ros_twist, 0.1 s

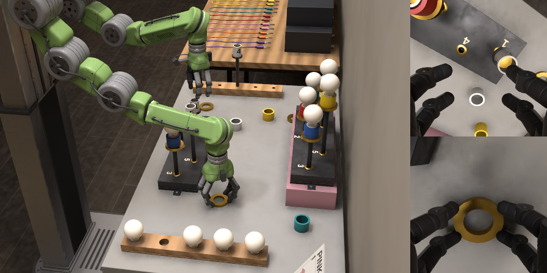R 580 -235 15, 0 0 -100, 87 50 0, 41, tips 19 -29 146, 18 28 146, -18 28 146, -18 -29 146. L 454 122 197, -1 -1 -100, -50 87 -1, 58, tips 19 37 147, 18 -37 147, -18 -37 147, -18 37 147. Base. Camera 822 -1516 1121, -18 81 -56, 98 19 -4

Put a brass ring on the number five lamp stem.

right_twist: {linear: {x: -0.020, y: 0.031, z: 0.164}, angular: {x: 0.00, y: 0.02, z: -0.13}}
right_gripper: {position: 0.026}
right_thumb: {thumb_x: 0.000, thumb_y: 0.000, thumb_z: 0.000}
right_index: {index_x: 0.000, index_y: 0.000, index_z: 0.000}
right_middle: {middle_x: 0.000, middle_y: 0.000, middle_z: 0.000}
right_ring: {ring_x: 0.000, ring_y: 0.000, ring_z: 0.000}
left_twist: {linear: {x: 0.023, y: 0.212, z: -0.082}, angular: {x: 0.00, y: 0.00, z: 0.00}}
left_gripper: {position: 0.058}
left_thumb: {thumb_x: 0.000, thumb_y: 0.000, thumb_z: 0.000}
left_index: {index_x: 0.000, index_y: 0.000, index_z: 0.000}
left_middle: {middle_x: 0.000, middle_y: 0.000, middle_z: 0.000}
left_ring: {ring_x: 0.000, ring_y: 0.000, ring_z: 0.000}
cmd_vel: {linear: {x: 0.000, y: 0.000}, angular: {z: 0.00}}
